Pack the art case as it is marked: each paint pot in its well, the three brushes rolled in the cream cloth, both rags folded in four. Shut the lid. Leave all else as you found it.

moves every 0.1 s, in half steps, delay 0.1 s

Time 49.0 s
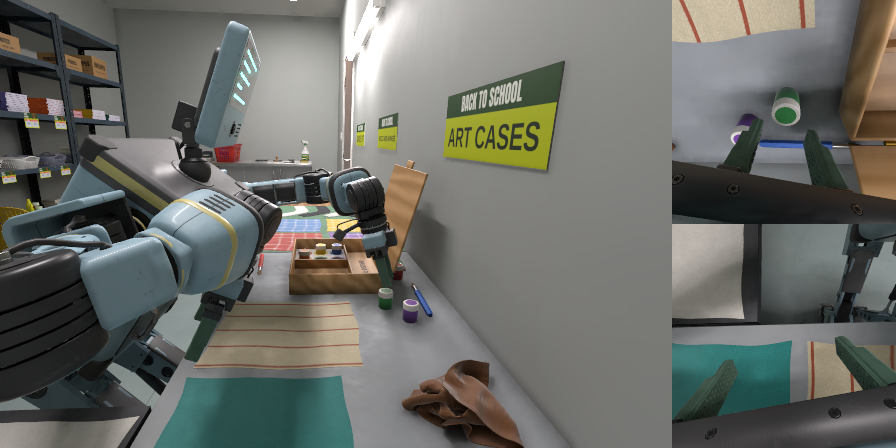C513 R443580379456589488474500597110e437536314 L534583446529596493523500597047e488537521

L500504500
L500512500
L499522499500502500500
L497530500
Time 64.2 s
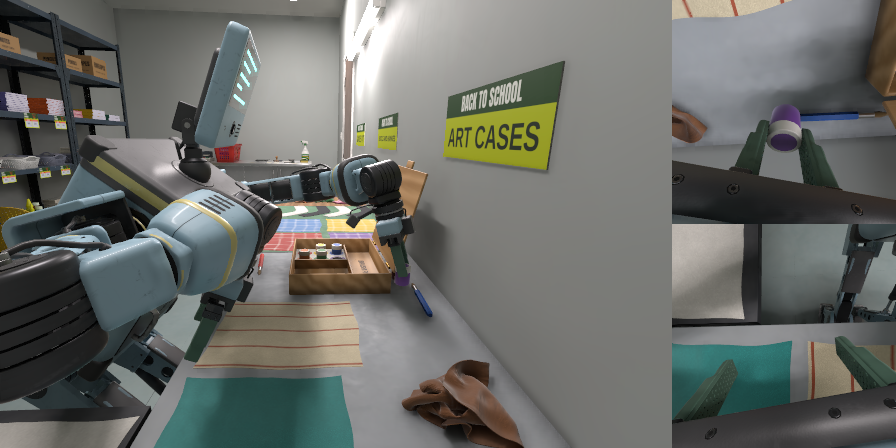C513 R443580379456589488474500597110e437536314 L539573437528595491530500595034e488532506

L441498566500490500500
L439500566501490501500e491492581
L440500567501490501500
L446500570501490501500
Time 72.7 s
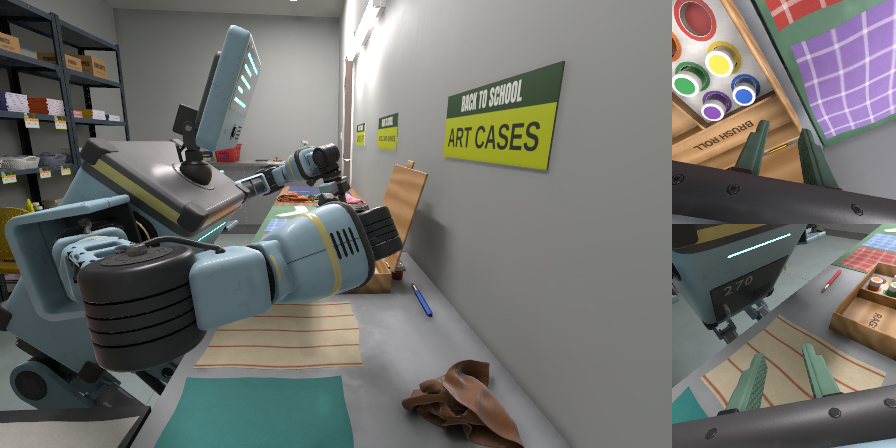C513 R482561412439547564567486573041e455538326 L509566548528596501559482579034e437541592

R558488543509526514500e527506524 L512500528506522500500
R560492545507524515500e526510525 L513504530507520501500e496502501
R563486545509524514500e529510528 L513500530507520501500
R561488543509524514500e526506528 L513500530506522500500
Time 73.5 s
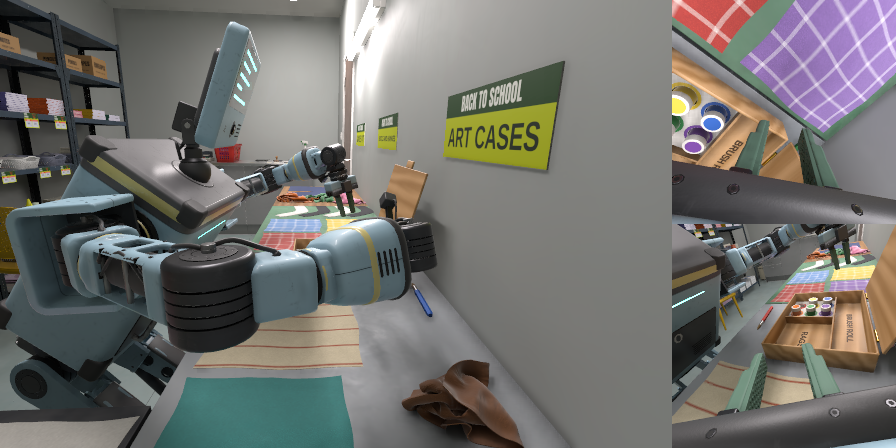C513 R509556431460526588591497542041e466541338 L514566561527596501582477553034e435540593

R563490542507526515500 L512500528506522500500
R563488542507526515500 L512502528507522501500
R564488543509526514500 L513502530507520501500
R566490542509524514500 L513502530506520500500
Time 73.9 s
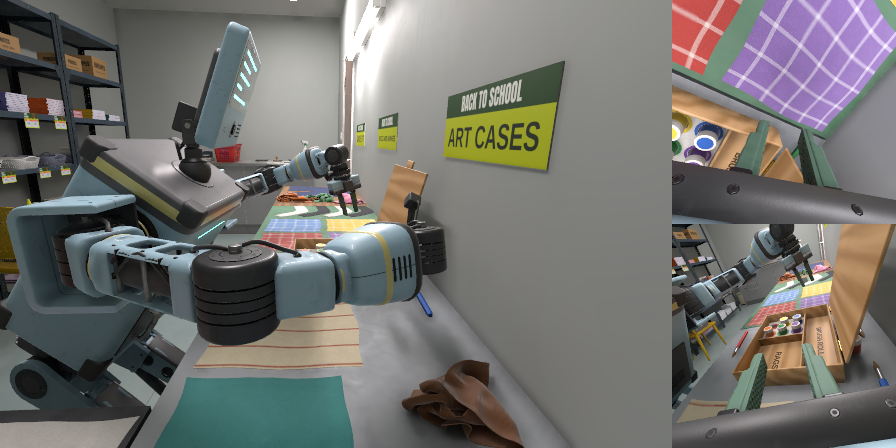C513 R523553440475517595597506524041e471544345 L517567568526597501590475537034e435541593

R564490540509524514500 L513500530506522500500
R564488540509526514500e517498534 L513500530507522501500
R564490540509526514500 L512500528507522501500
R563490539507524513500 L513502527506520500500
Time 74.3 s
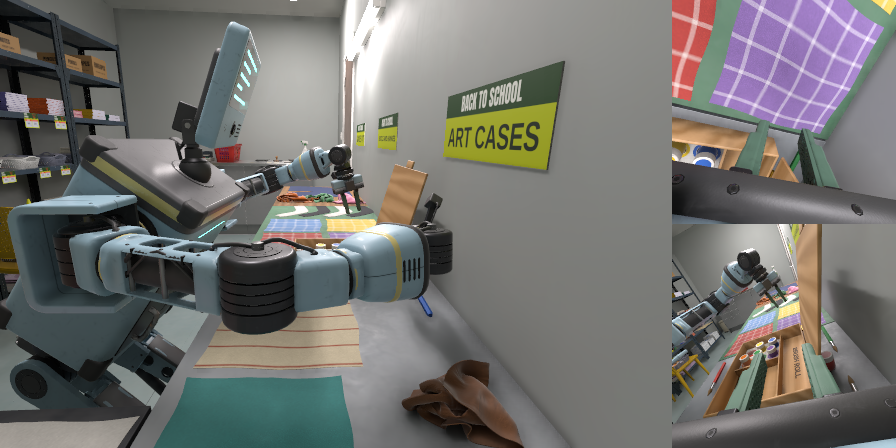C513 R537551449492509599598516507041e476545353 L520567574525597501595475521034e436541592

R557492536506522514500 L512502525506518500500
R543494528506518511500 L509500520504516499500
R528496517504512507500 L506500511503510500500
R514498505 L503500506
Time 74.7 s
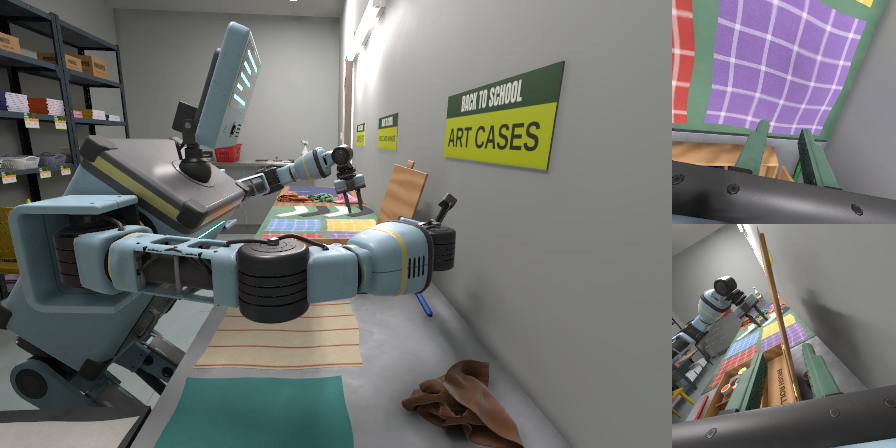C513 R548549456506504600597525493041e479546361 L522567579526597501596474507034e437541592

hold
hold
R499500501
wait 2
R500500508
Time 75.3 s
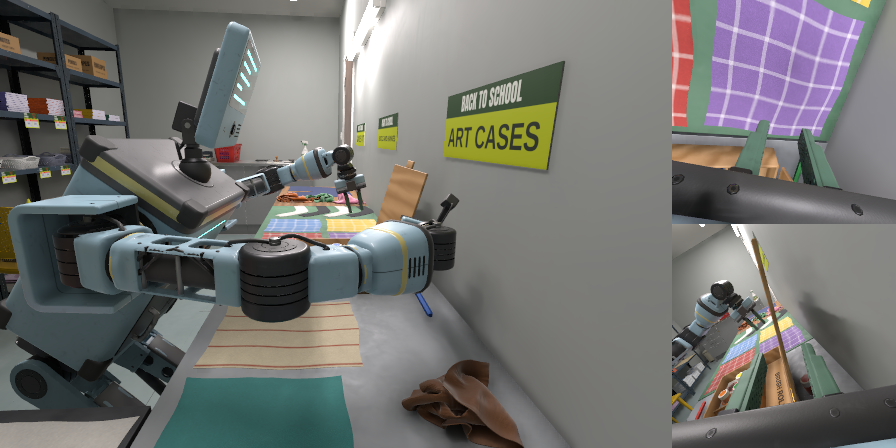C513 R549549457507504600596526492041e479546362 L522567580525597501596475507034e437541592

R499500518
R499500533
R500500542
R501500548
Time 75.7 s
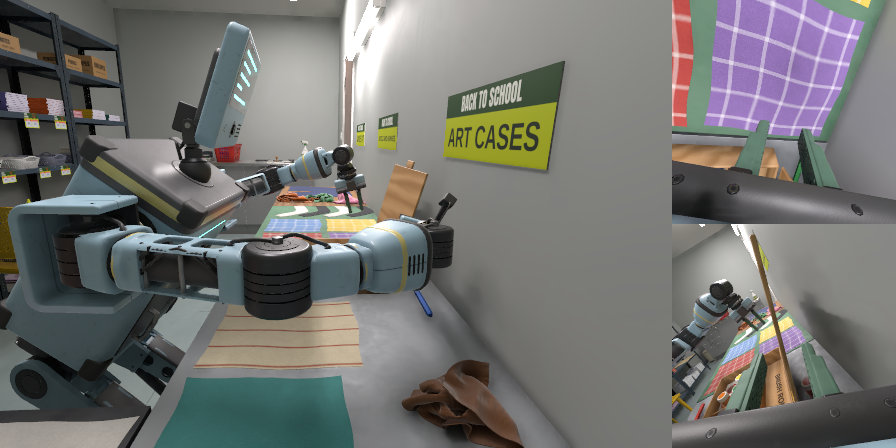C513 R549549461507504600596526492041e480546364 L522567580525597501596475507034e437541592

R501500545
R500500537
R499500524
R500500511
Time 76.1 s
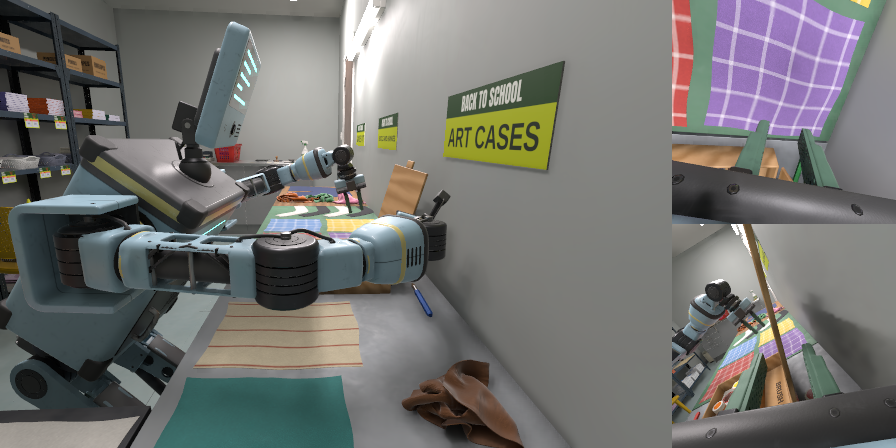C513 R549549471507504600596526492041e482547371 L522567580525597501596475507034e437541592

hold
hold
hold
R501500499500500500476
hold
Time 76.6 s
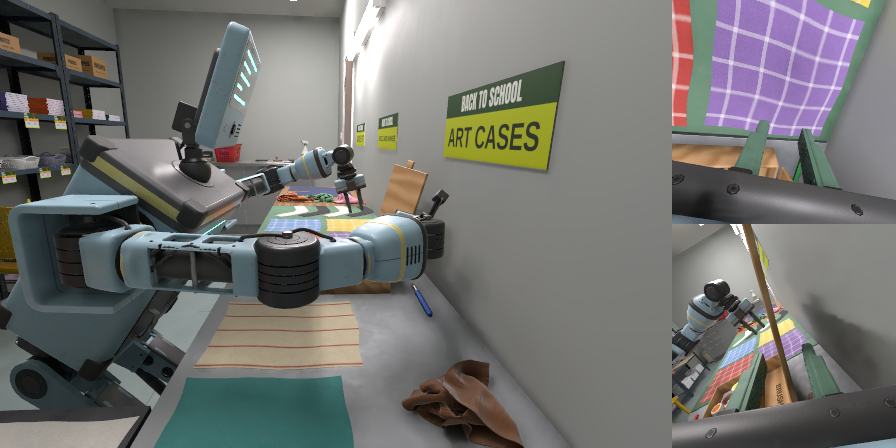C513 R549549472507504600596526492041e482547372 L522567580525597501596475507034e437541592

hold
hold
hold
hold
R494500500500500494500
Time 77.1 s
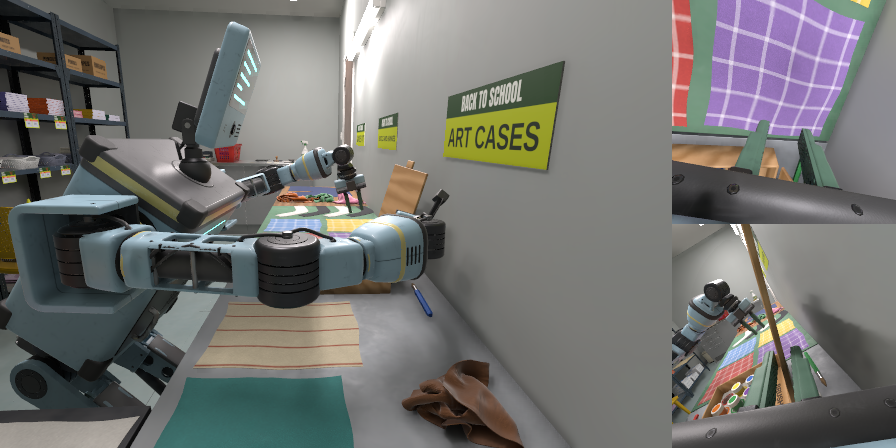C513 R549549472507504600596526492017e482547373 L522567580525597501596475507034e437541592

R489498500501498490500
R482496499503498486500
R475496497501498482500
R469496498501496476500e494502475
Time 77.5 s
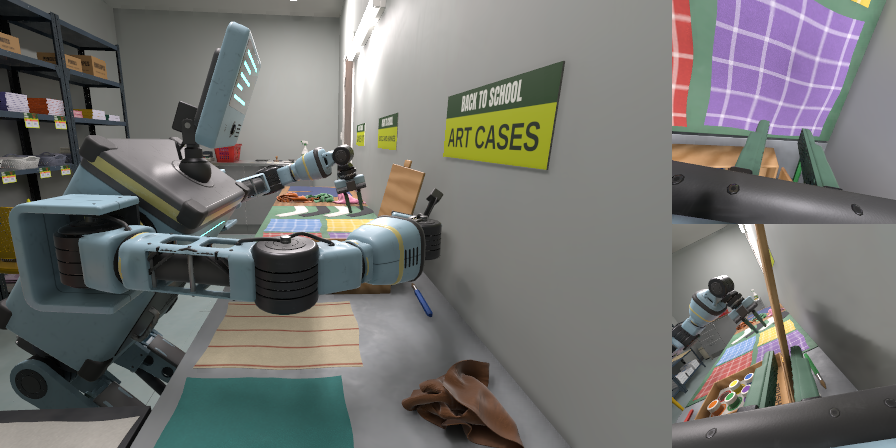C513 R546549472506502600598518493017e482548370 L522567580525597501596475507034e437541592

R467498499501494476500
R467498499501496476500
R469500498501496476500
R469502498501496476500
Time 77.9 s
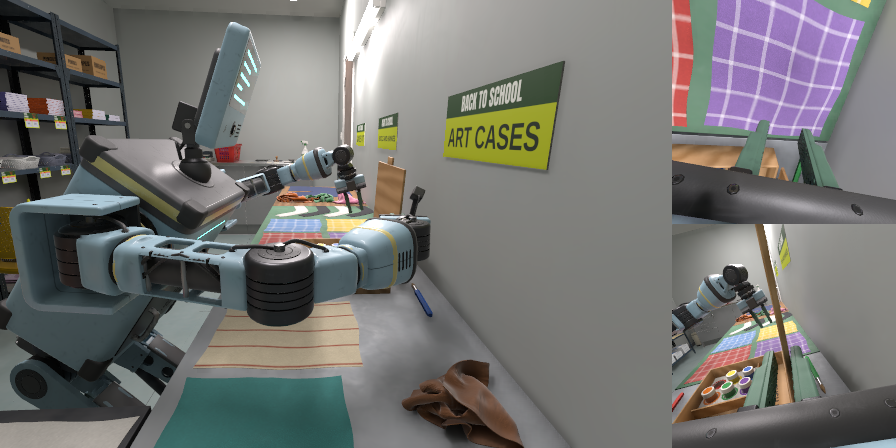C513 R539548471504500600600499496017e480549365 L522567580525597501596475507034e437541592

R467502499501496476500
R467504499501494476500
R469506498501494476500
R472508497501496476500
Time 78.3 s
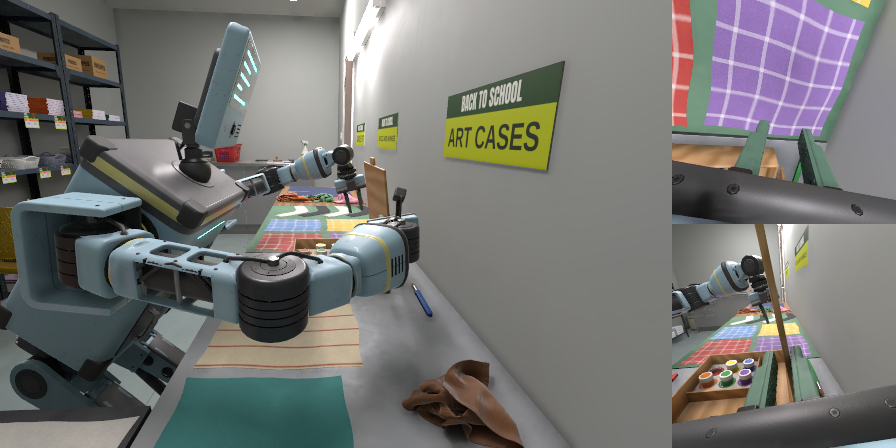C513 R532549471500499600598480500017e479552361 L522567580525597501596475507034e437541592

R473506499501496479500
R479506499501496484500
R487504499500498489500
R494502500
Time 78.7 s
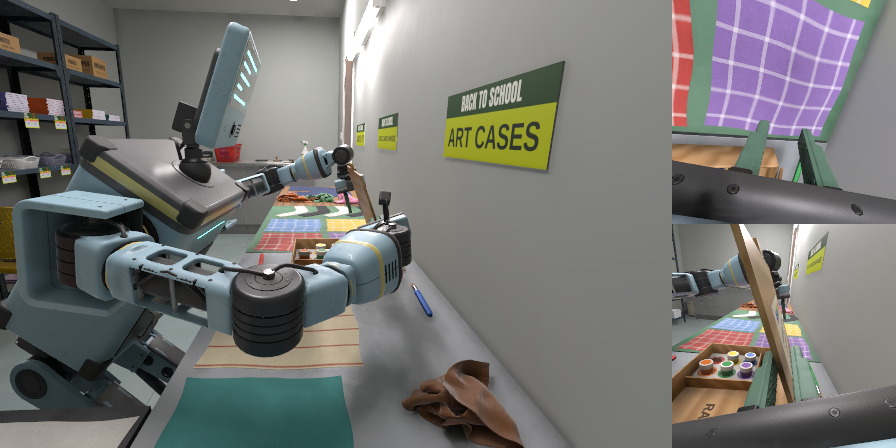C513 R527550470497498600594466502017e477556358 L522567580525597501596475507034e437541592

hold
hold
R496502499500500497500
R489504500500498492500
R480510497500496483500
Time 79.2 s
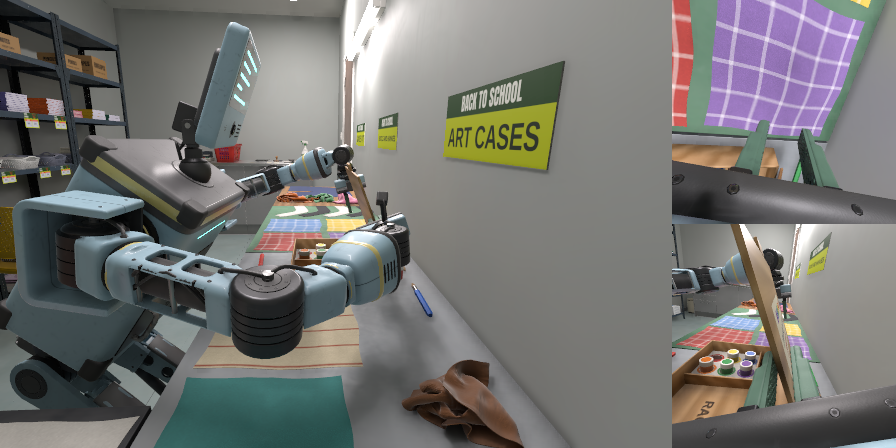C513 R526550470497499600593464502017e477556357 L522567580525597501596475507034e437541592

R472514497500496477500
R469516498500496475500e493508485
R470518499500496472500
R470520499500496472500
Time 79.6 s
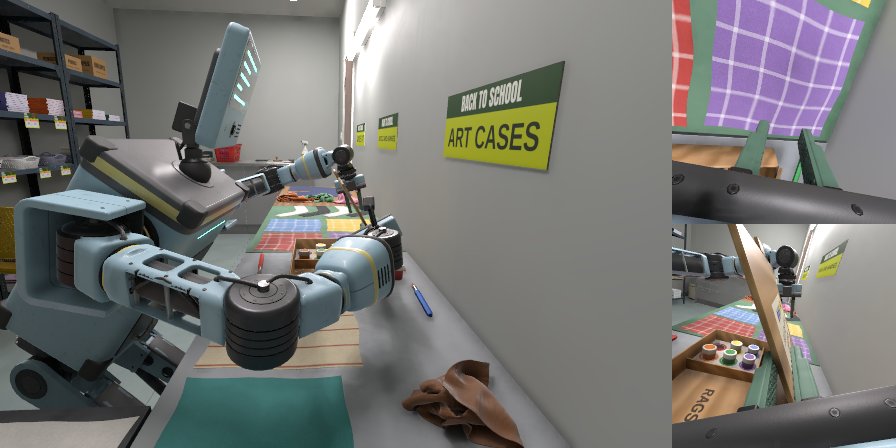C513 R520553470494500600586450505017e476558354 L522567580525597501596475507034e437541592

R472522497498496473500
R472524497497496472500
R473524499498496470500
R476526499498496473500
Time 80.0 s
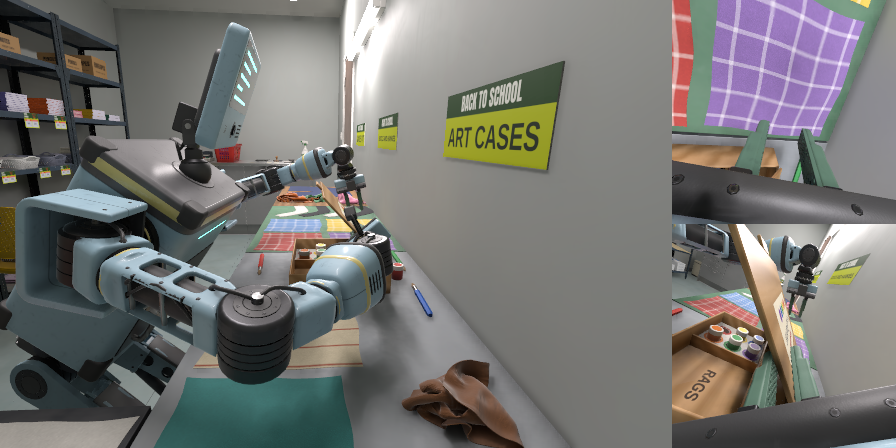C513 R514558470491503600573432508017e474562352 L522567580525597501596475507034e437541592

R480524497498498476500
R484518499498498482500
R490512499500498489500
R496504499500498494500
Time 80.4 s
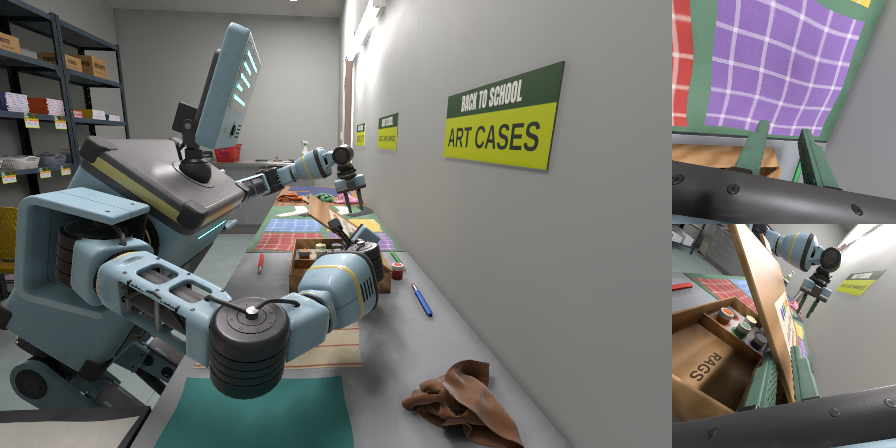C513 R509563469490505599559420510017e472565350 L522567580525597501596475507034e437541592

hold
hold
R497504500500500497500
R494510500498500490500
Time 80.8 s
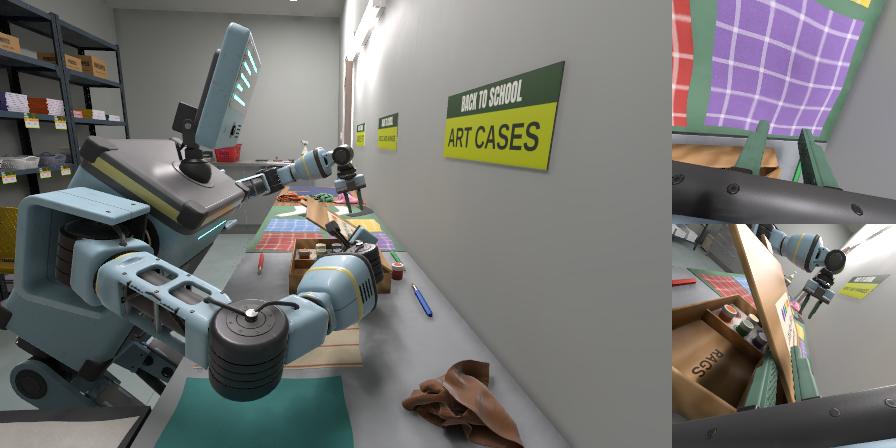C513 R509564469490506599557418511017e472565350 L522567580525597501596475507034e437541592

R489520500498498482500
R486528500498498476500
R484532499498498473500
R486532500498498470500e493510493
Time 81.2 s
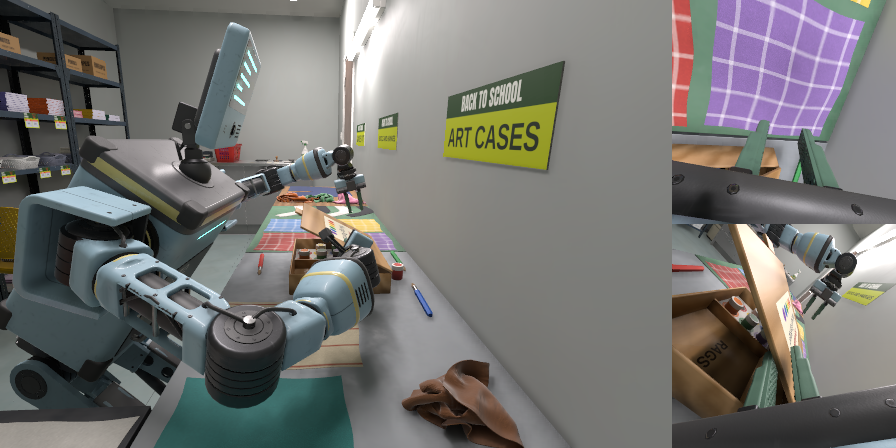C513 R506568469490508599546412512017e471568349 L522567580525597501596475507034e437541592

R487534499497498472500
R489532500497498475500
R492526500497500480500
R494516500498500487500
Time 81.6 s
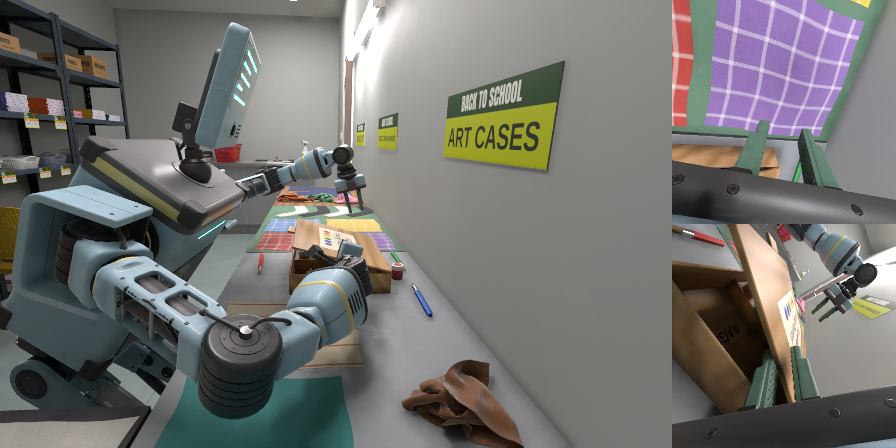C513 R503575469490512599526404514017e469571348 L522567580525597501596475507034e437541592

hold
hold
R500498500
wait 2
Re500498500 Le494488500
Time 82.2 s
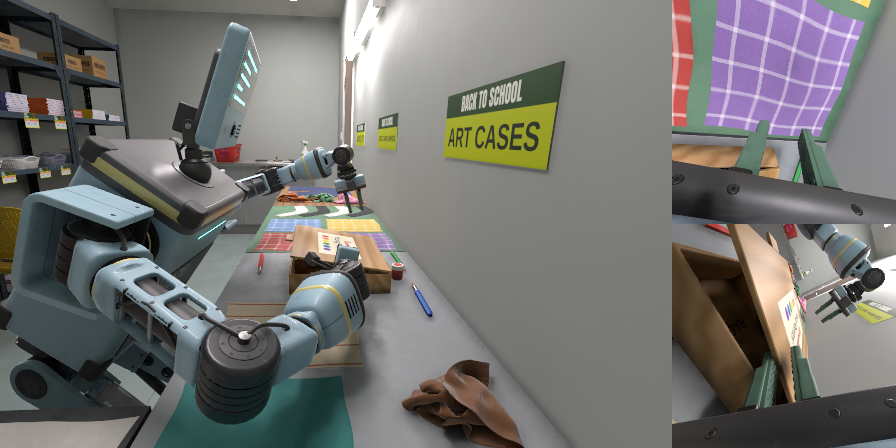C513 R503577469491513599520403515017e469572348 L522567580525597501596475507034e437541592

hold
Le490484502
Le490482502
Re500500500 Le492478500
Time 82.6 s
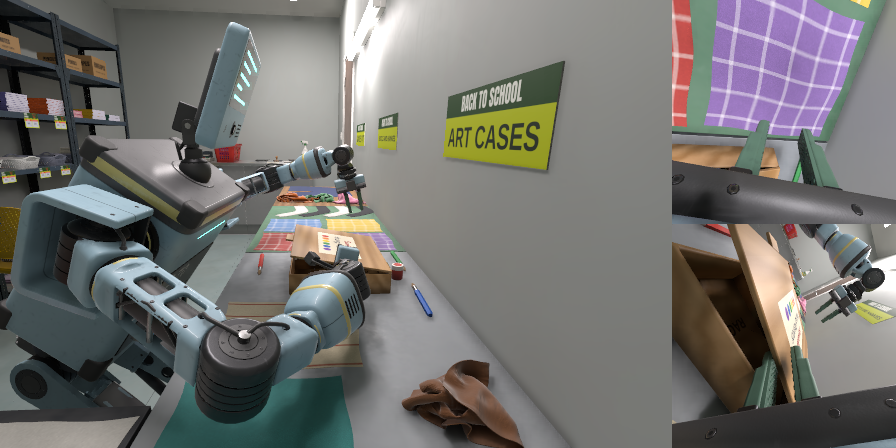C513 R503577469491513599520403515017e469571348 L522567580525597501596475507034e436539592

L499500501e489472500
Le489478500
hold
Le496484499
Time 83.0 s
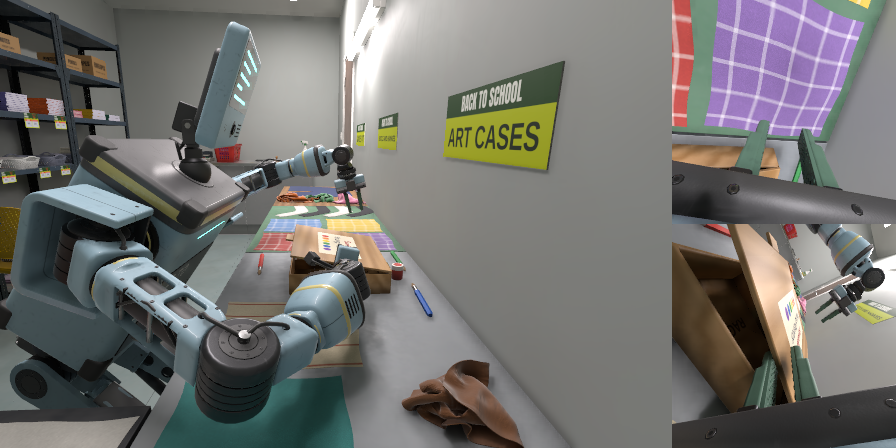C513 R503577469491513599520403515017e469571348 L522567580526597501596474507034e435534592

hold
Le496486499
hold
hold
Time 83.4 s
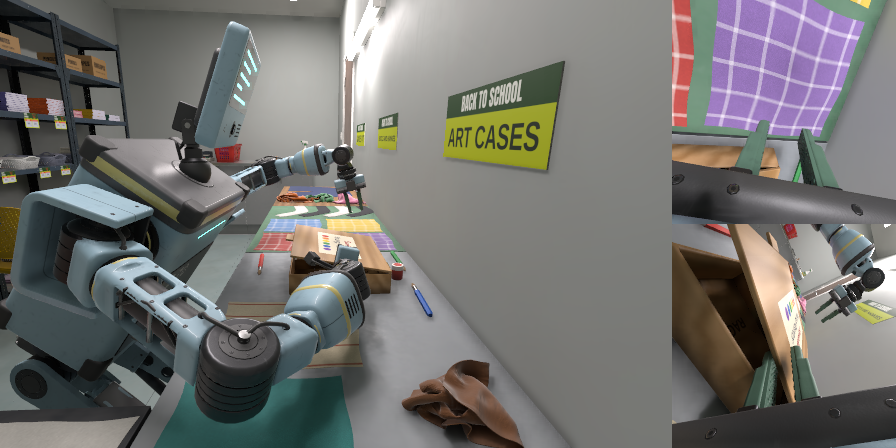C513 R503577469491513599520403515017e469571348 L522567580525597501596475507034e434531592

hold
L507502490
L518504479e521504493
L532506461501500501500e538500484
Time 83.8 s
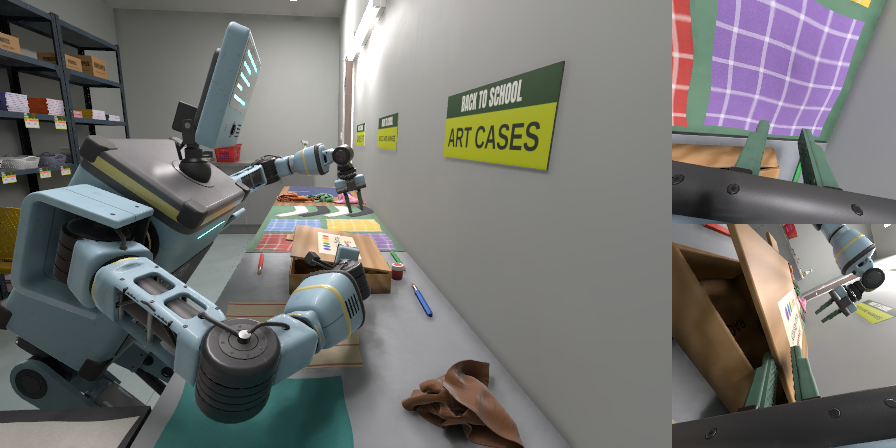C513 R503577469491513599520403515017e469571348 L523567579525597501596474507034e435531591

L542510449500500503500e551500477
L549510439e559500471
L550512437500500503500
L552510436
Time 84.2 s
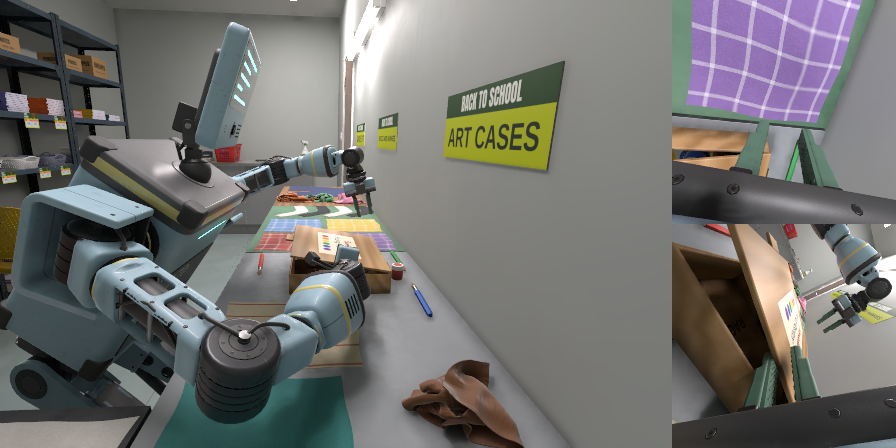C513 R503577469491513599520403515017e469571348 L531569568524597501597476506034e445531587

L552512436500500503500
L550514437
L549516439
L542528443501500501500
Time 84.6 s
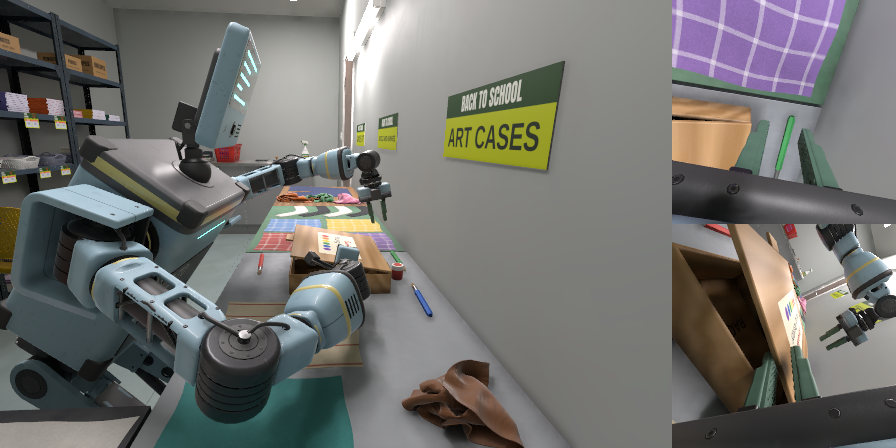C513 R503577469491513599520403515017e469571348 L543572554522598501597478506034e458529577

L532542447e539506463
L522554454e528512474
L515556462e521514481
L511546472
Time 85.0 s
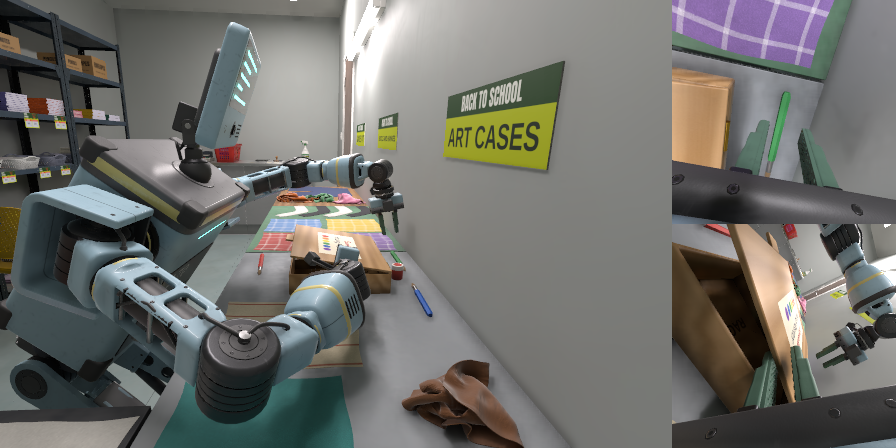C513 R503577469491513599520403515017e469571348 L550581542521598502598479506034e467530569

L507528482
L504514490
hold
hold
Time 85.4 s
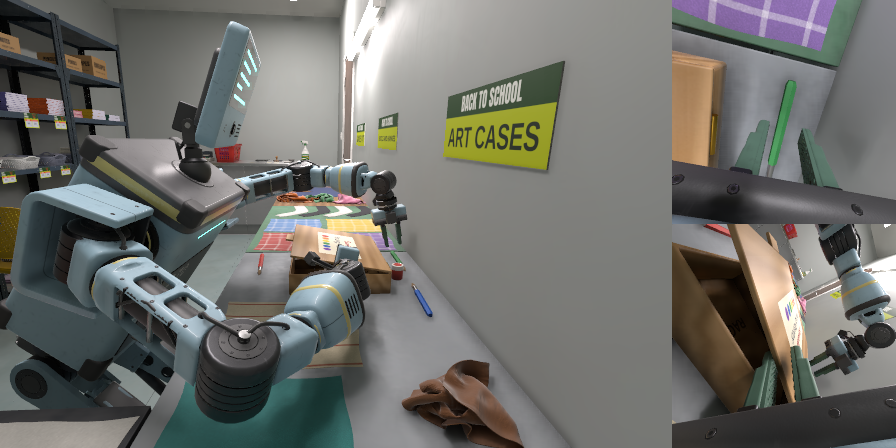C513 R503577469491513599520403515017e469571348 L552588538521598502598479506034e470533567

L499498501
hold
L500506500
L503514500499502501500
L504520501
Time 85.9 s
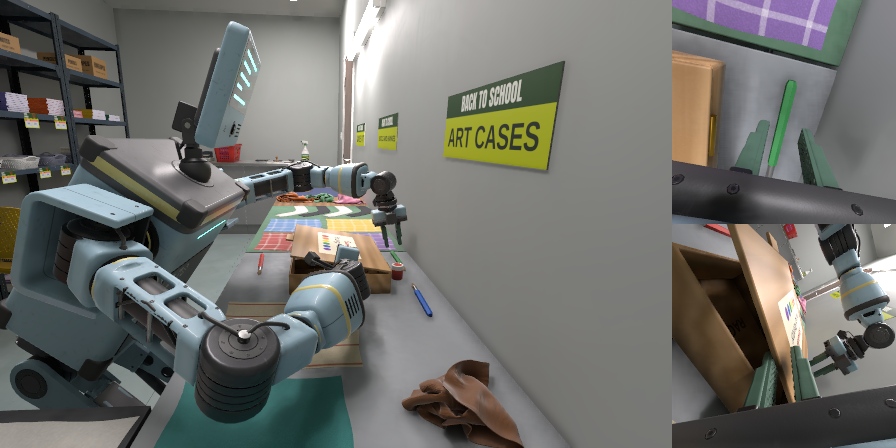C513 R503577469491513599520403515017e469571348 L552589538521598502598479506034e470533567

L506524500
L506524500
L503518500499500499500
hold
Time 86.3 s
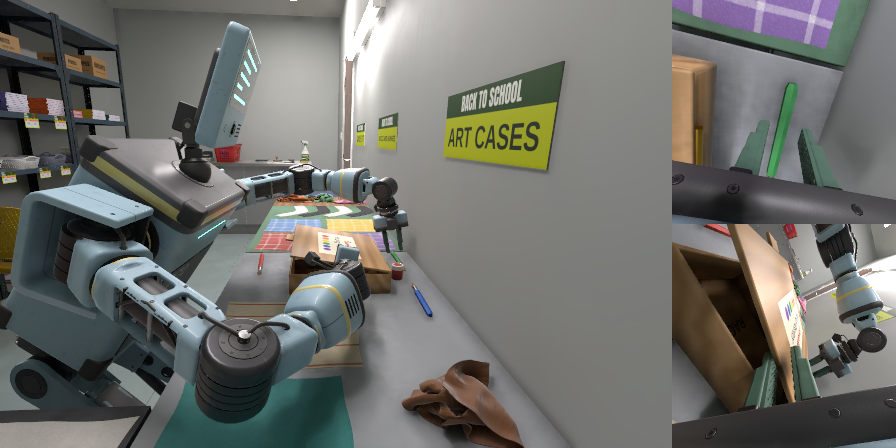C513 R503577469491513599520403515017e469571348 L554594538521598501598479505034e471535566

L500502500
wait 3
L500502500
L500504500
L500508500
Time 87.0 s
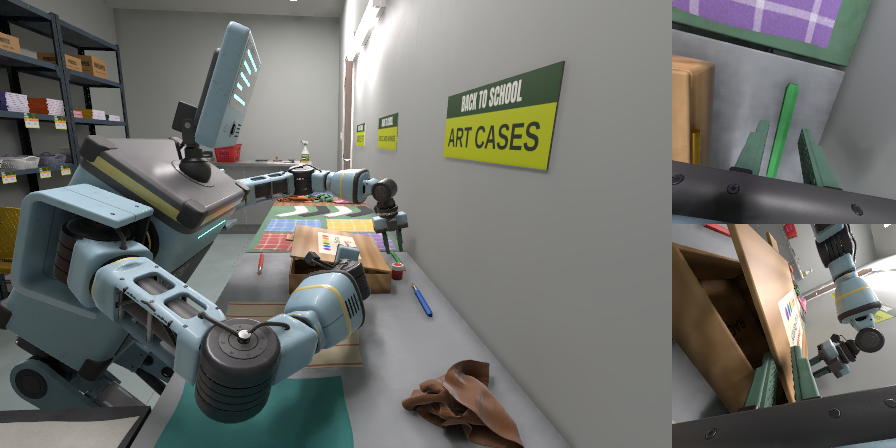C513 R503577469491513599520403515017e469571348 L554595538521598501598479506034e471536566

L501510499
L501510499501498501500
L501508501
L501508501
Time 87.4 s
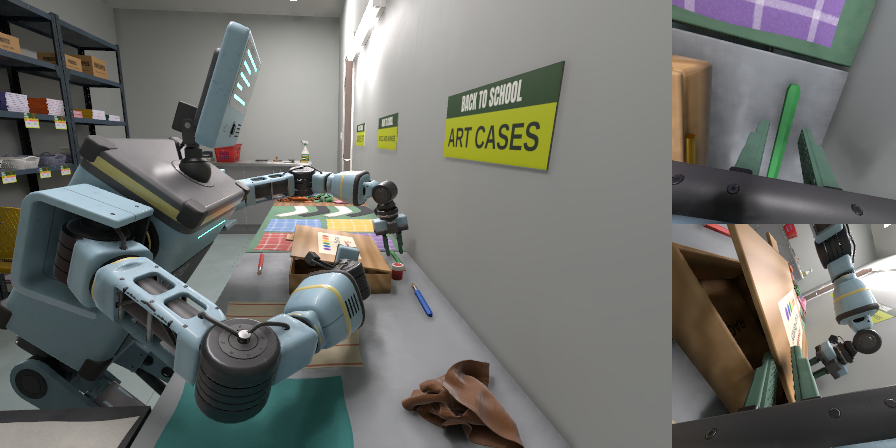C513 R503577469491513599520403515017e469571348 L554597538521598501598479506034e471537566

L500506500
hold
hold
hold
L500500500500500500496
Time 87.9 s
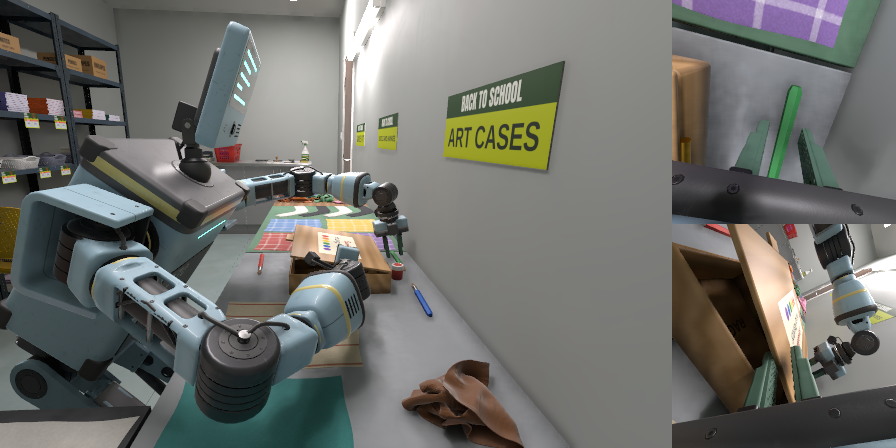C513 R503577469491513599520403515017e469571348 L554598538520598501598480506034e471538566

hold
L500500500500500500496
hold
L500500500500500500496
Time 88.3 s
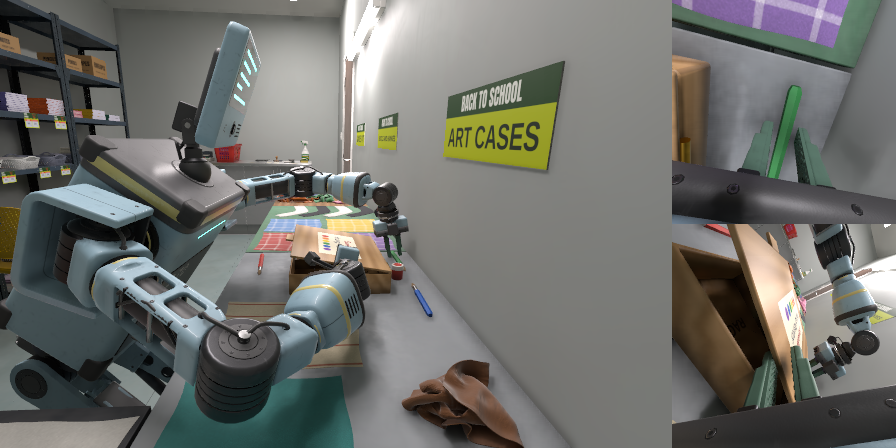C513 R503577469491513599520403515017e469571348 L554598538520598501598480506026e471538566

hold
L500500500500500500496
hold
L500500500500500500496
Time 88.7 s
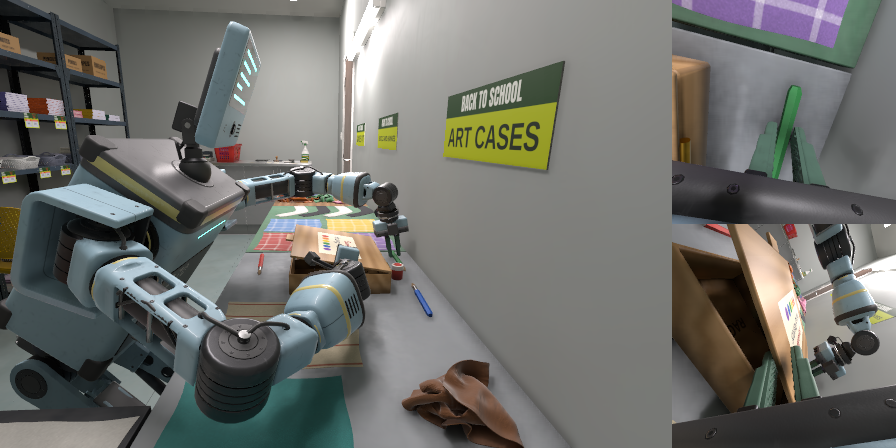C513 R503577469491513599520403515017e469571348 L554598538520598501598480506018e471538566

hold
L500500500500500500496
hold
L499504501500500500497
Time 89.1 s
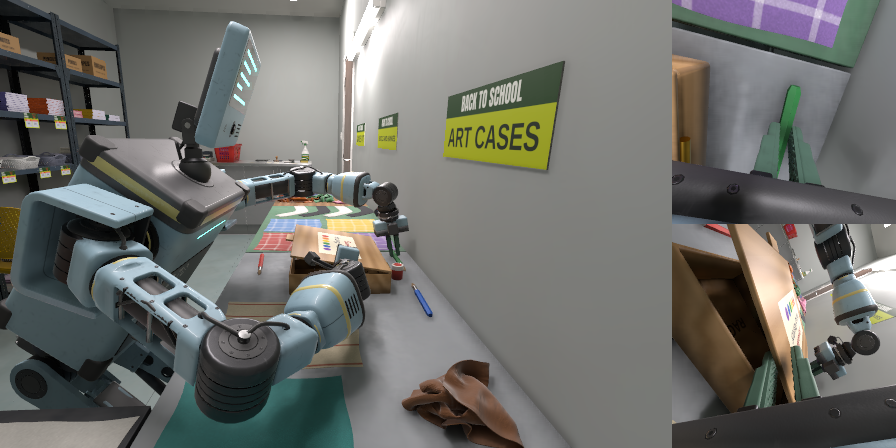C513 R503577469491513599520403515017e469571348 L554597538521598501598479506010e471537566

hold
L499508501500500500497
hold
R500500500
